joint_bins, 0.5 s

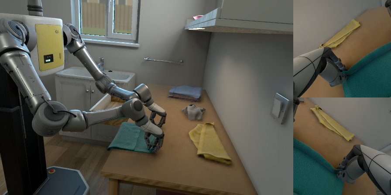R joints 39 29 -57 87 14 -65 64, 700 -133 817, 2 0 -100, 100 0 2, 0, tips 15 30 134, 24 47 133, 4 47 133, -11 51 132. L joints 32 14 -41 82 3 -69 50, 701 89 817, 3 0 -100, -100 0 -3, 2, tips 15 -31 134, 24 -48 134, 3 -49 134, -12 -51 132. Torso joints 798. Base. Camera 735 -962 1363, -10 94 -33, 99 14 8

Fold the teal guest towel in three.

123 133 131 149 116 119 133 0 128 128 128 128 128 128 128 128 128 128 128 128 122 131 130 150 121 117 130 1 128 128 128 128 128 128 128 128 128 128 128 128 128 128 128 128
